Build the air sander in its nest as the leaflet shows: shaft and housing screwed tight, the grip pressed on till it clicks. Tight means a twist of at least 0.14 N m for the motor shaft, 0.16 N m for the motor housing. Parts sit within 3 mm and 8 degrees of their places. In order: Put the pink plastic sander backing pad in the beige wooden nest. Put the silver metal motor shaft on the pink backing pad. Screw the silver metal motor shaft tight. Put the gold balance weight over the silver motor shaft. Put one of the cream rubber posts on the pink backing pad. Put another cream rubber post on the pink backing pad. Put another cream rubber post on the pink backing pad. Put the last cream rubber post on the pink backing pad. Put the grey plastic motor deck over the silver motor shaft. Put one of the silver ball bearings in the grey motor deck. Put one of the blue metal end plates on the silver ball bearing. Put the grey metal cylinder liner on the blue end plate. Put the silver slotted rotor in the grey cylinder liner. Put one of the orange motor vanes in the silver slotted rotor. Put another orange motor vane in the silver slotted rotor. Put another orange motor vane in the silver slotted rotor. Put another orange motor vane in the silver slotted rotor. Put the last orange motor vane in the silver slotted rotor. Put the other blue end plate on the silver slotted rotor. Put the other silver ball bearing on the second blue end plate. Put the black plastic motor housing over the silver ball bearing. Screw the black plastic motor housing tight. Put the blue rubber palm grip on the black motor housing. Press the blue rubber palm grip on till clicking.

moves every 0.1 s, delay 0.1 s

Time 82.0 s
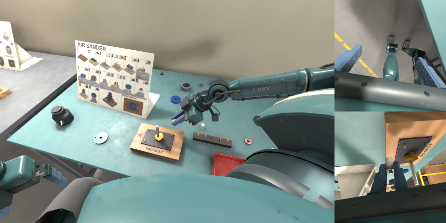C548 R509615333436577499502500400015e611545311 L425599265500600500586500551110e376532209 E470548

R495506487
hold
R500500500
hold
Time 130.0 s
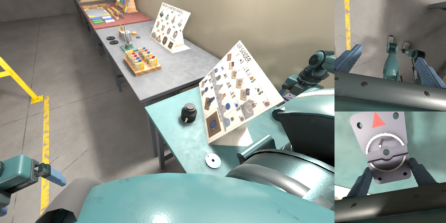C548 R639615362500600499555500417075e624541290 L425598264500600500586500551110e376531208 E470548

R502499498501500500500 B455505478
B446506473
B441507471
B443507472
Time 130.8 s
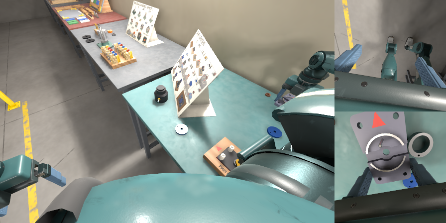C548 R639615362500600500555501417075e623541291 L425597265500600501586500551110e376532209 E470548

B489498494
B477494488
B461491480
B449489474
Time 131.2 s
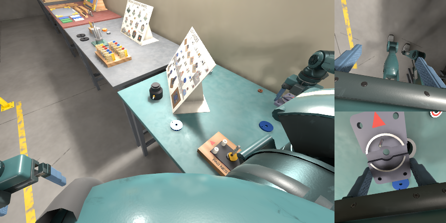C549 R640615362501600500555499417075e625541290 L426598264500600500586500551110e378531208 E470548

B442488471
B442488471
B447489474
B458492479
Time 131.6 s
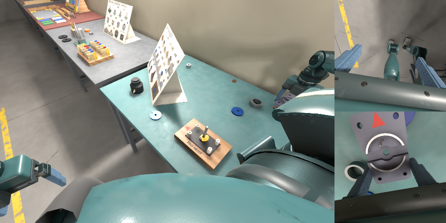C548 R640616362500600500555500417075e624541290 L425597265500600500586500551110e376531209 E470548

B472494486
hold
hold
hold
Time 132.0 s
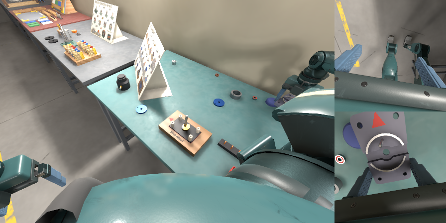C548 R639616362500600500555501417075e623541291 L425597265499600501586500551110e376532209 E470548

hold
hold
hold
hold
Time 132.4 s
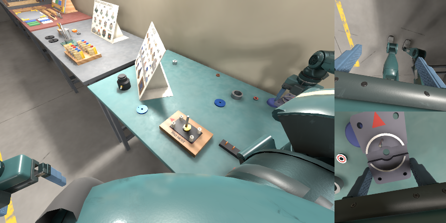C548 R639615362500600500555500417075e624541291 L425597265500600500586500551110e376531209 E470548

hold
hold
R489497497500495500500
R477495493500489500500
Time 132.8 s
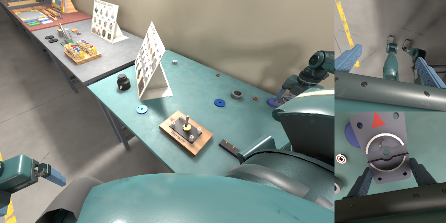C548 R639615362500600500556500417075e624541291 L425597265500600500586500551110e376531208 E470548

R463492489500482500500
R454490487500478500500
R448490486500476500500
R447490485499475500500e502499488
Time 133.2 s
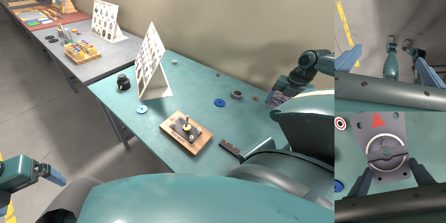C548 R623612357501600500576500435075e626540284 L425597265500600500586500551110e376531209 E470548

R446490485499474501500e502502492
R446490485500474501500
R445490485500474501500
R445490484499474500500
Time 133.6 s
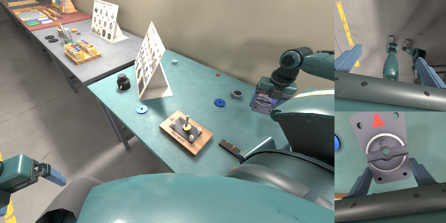C548 R601608350500600501594500466075e627540280 L425597265500600500586500551110e376531208 E470548

R445490485499474501500
R446491485499475501500
R446492485499475501500
R445492485500474500500
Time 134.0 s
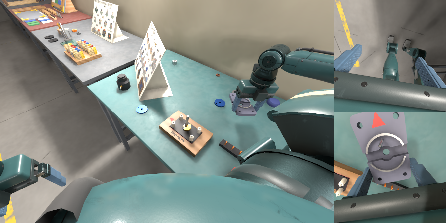C548 R578604343500600500600500503075e626539284 L425597265500600500586500551110e376531208 E470548

R445492485500474500500
R446492485500474501500
R445493485499474501500
R445494485500474501500
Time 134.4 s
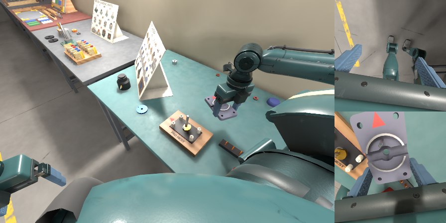C548 R556601337500600500592500540075e621539296 L425597265500600500586500551110e376531208 E470548

R447496486500475500500
R452498487500478500500e470499539 Le500500499
R462501490500482501500
R474503493500488501500
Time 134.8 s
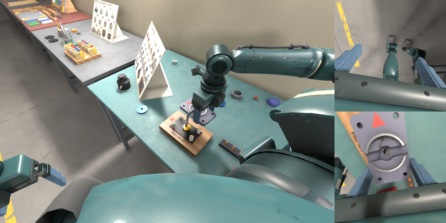C548 R535600330501600500573499568075e610540313 L425597265500600500586500551110e376531208 E470548

R487504496499494501500
hold
hold
hold
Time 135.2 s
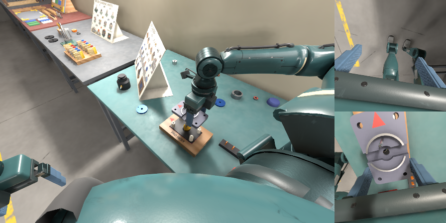C548 R530601329500600500567500574075e604540319 L425597265500600500586500551110e376531208 E470548

R498501499
R496503498501501500500
R496504498
R498504499
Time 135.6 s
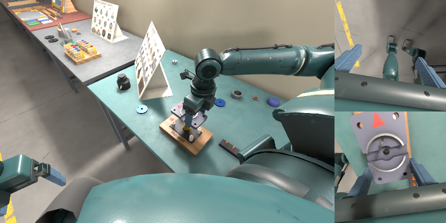C548 R529602328500600500568500573075e604540319 L425597265500600500586500551110e376531208 E470548

R499504500
R500504500
R500503500
hold
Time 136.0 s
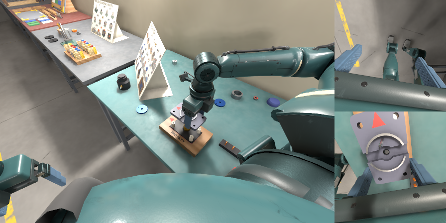C548 R528603328500600500568500573075e603541320 L425597265500600500586500551110e376531208 E470548

hold
hold
R500508500
R500516500
R500523500
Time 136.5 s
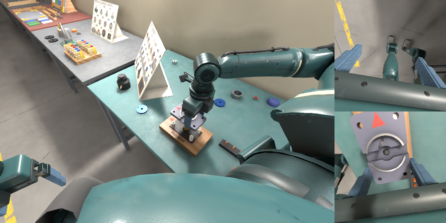C548 R528605328500600501568500573075e603541320 L425597265500600500586500551110e376531208 E470548

R500524500
R500521500
R500516500
R500512500
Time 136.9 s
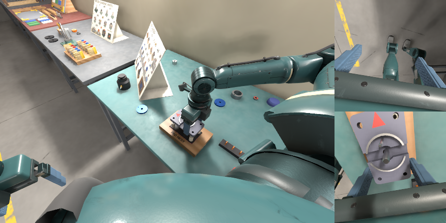C548 R528614328500600500568500573075e602544321 L425597265500600500586500551110e376531208 E470548

R500509500
R500505499
hold
hold
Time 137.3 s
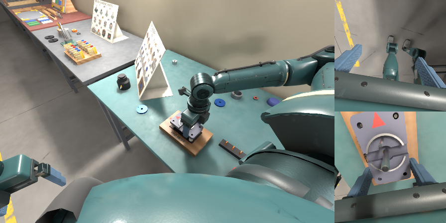C548 R528618328500600500568500573075e601545321 L425597265500600500586500551110e376531208 E470548

R500500500499500500500
hold
hold
R500500499500500500513
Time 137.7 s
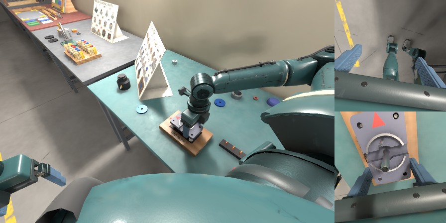C548 R528618328500600500568500573075e601545321 L425597265500600500586500551110e376531208 E470548

hold
R500500500
hold
hold
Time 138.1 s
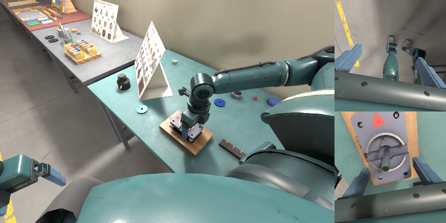C548 R528618328500600500568500573088e601545321 L425597265500600500586500551110e376531208 E470548

R500495500
R501489500500500500460
R508486505500502500460
R517488511500505500461
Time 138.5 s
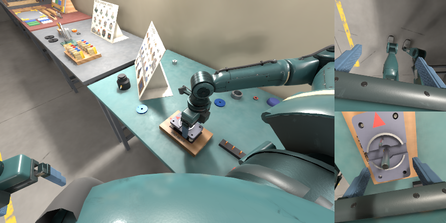C548 R528616328500600500568500573082e602544321 L425597265500600500586500551110e376531208 E470548

R530491520500509500500
R540495526501512500500
R546498530501515501500
R548500531501515501500
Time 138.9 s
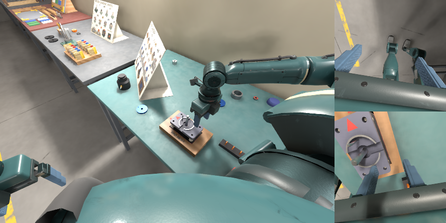C548 R539612336499600501576500565046e610542313 L425597265500600500586500551110e376531208 E470548

R549501532502515501500
R549502532503515501500
R549502532503515501500
R548503532503515501500
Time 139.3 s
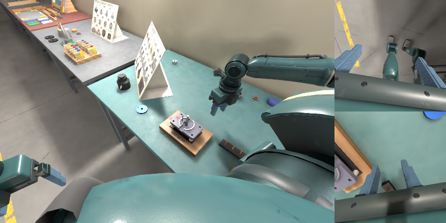C548 R559613349498600503588501547043e618540302 L425597265500600500586500551110e376531208 E470548

R548504532504515501500
R548504531504515500500
R549504531504515500500
R548505532505515500500
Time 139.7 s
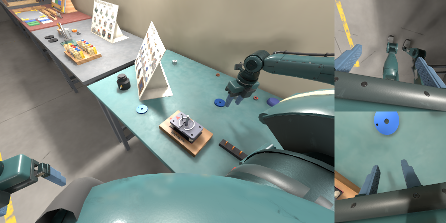C548 R579614363497600509596501526043e621539297 L425597265500600500586500551110e376531208 E470548

R548506532505514500500
R548507532505514500500
R548508532505515500500
R547508532506515500500
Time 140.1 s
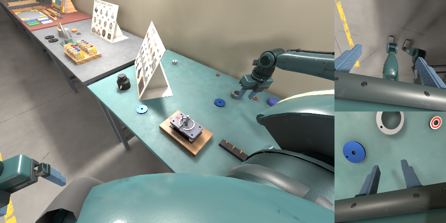C548 R600616377499599515600500506043e620540299 L425597265500600500586500551110e376531208 E470548

R546510531506514499500
R543511529506513499500
R534512523504511499500
R523512516503508499500e488505517
